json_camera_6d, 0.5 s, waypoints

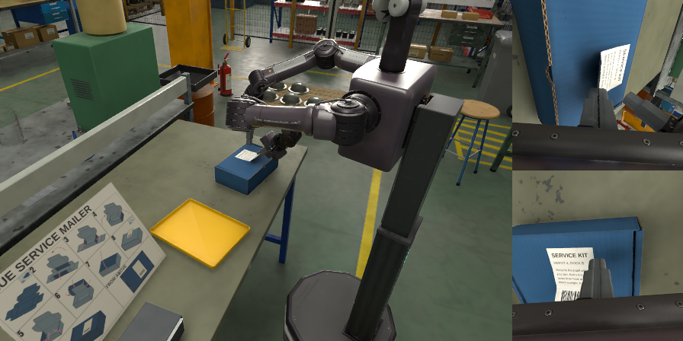R -31 -127 1508, -10 91 40, 54 -29 79, 0. L 19 -74 1448, -54 26 80, -57 -81 -12, 0. Base. Camera 1742, 3 -82 -58
{"right": {"position": [-0.031, -0.127, 1.508], "rotation": [-0.839, -0.289, 0.462, 0.536, -0.288, 0.793], "gripper": 0.000}, "left": {"position": [0.019, -0.074, 1.448], "rotation": [-0.619, 0.516, -0.592, -0.568, -0.815, -0.116], "gripper": 0.000}, "base": [0.000, 0.000, 0.000]}

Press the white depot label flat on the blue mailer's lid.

{"right": {"position": [-0.051, -0.085, 1.488], "rotation": [-0.839, -0.291, 0.461, 0.536, -0.287, 0.794], "gripper": 0.002}, "left": {"position": [0.019, -0.071, 1.449], "rotation": [-0.620, 0.515, -0.592, -0.568, -0.815, -0.115], "gripper": 0.003}, "base": [0.000, 0.000, 0.000]}
